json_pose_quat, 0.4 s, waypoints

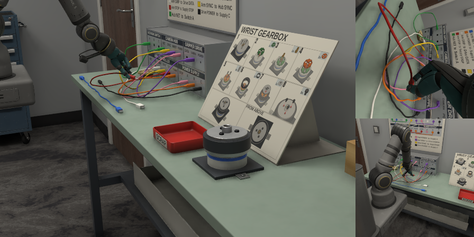R 507 29 881, 41 -34 -85, 64 77 0, 1, tips 13 29 104, 13 47 105, 5 38 53. Base. Camera 58 -1551 1224, 35 89 -30, 93 -38 -4
{"arm": {"position": [0.507, 0.029, 0.881], "rotation": [0.258, 0.324, 0.905, -0.093], "gripper": 0.001, "thumb": [0.013, 0.029, 0.104], "index": [0.013, 0.047, 0.105], "middle": [0.005, 0.038, 0.053]}, "base": [0.000, 0.000, 0.000]}

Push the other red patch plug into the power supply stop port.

{"arm": {"position": [0.550, 0.037, 0.867], "rotation": [0.364, 0.120, 0.923, -0.047], "gripper": 0.000, "thumb": [0.015, 0.052, 0.094], "index": [0.017, 0.026, 0.095]}}
